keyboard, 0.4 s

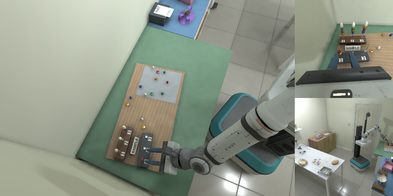R -30 802 91, -79 60 13, 17 1 99, 34. Camera 900, -4 92 39, 100 5 0

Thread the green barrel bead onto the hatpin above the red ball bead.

> d31 w90 e3 j1 x5
